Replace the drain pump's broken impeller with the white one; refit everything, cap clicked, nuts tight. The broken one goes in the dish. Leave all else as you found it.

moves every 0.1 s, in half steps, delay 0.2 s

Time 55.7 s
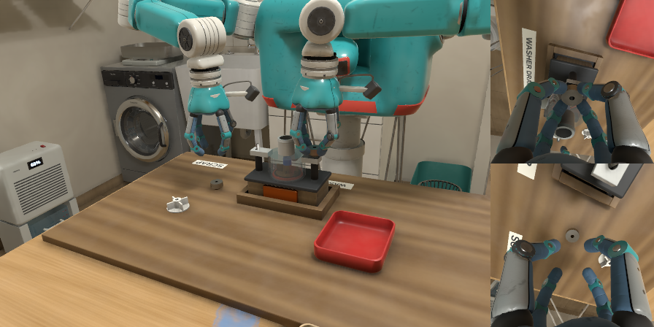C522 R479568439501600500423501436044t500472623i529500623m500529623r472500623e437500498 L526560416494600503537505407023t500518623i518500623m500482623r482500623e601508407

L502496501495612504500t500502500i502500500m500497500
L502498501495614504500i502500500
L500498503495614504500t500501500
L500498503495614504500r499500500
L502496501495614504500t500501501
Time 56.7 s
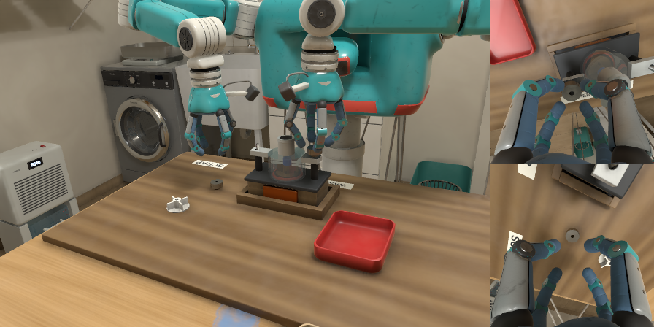C522 R479568439501600500423501436044t500472623i529500623m500529623r472500623e437500498 L526558416495600503401494516031t500523623i522500623m500478623r477500623e600510408

L502498501495614504500
L500498503495612504500
L500498503494614505500
L502498501494614505500
L502498501495612504500
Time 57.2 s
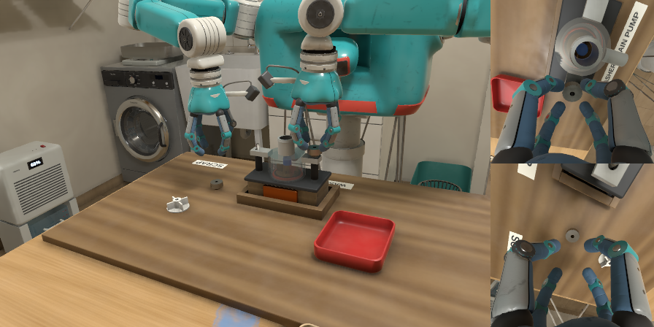C522 R479568439501600500423501436044t500472623i529500623m500529623r472500623e437500498 L526558416495600503466495594031t500523624i522500623m500478623r477500623e600510407

L502504501495614504500
L500510503495610504500
L500510503496590502500
L500508503496566502500
L500502500497536500500
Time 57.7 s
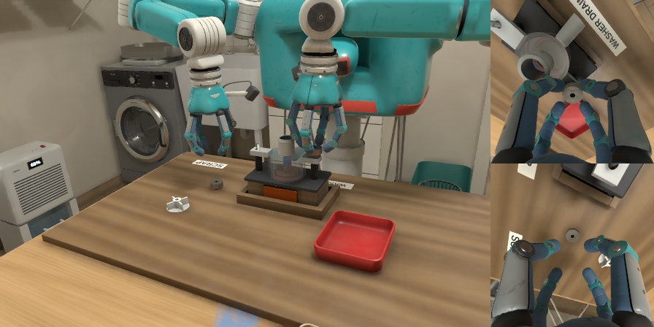C522 R479568439501600500423501436044t500472623i529500623m500529623r472500623e437500498 L526560416494600503564501577031t500523624i522500623m500478623r477500623e600512407

hold
hold
hold
L502498504t500494500i496500501m500504501r505500500
hold
